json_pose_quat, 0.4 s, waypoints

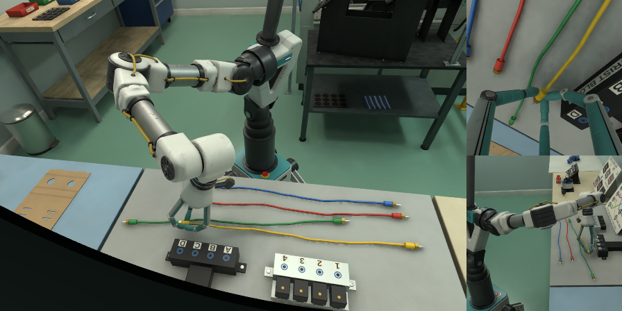R 371 -636 37, -26 -27 -93, 70 -71 0, 8, tips 0 -16 199, 3 5 196, -7 5 197. Base. Camera 814 -771 712, -58 42 -70, 65 76 -8
{"arm": {"position": [0.371, -0.636, 0.037], "rotation": [0.075, 0.908, 0.373, -0.176], "gripper": 0.008, "thumb": [0.000, -0.016, 0.199], "index": [0.003, 0.005, 0.196], "middle": [-0.007, 0.005, 0.197]}, "base": [0.000, 0.000, 0.000]}

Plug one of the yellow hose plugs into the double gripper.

{"arm": {"position": [0.376, -0.641, 0.069], "rotation": [0.007, 0.977, 0.212, -0.008], "gripper": 0.018, "thumb": [0.001, 0.014, 0.187], "index": [-0.011, -0.015, 0.185], "middle": [0.006, -0.013, 0.189]}}
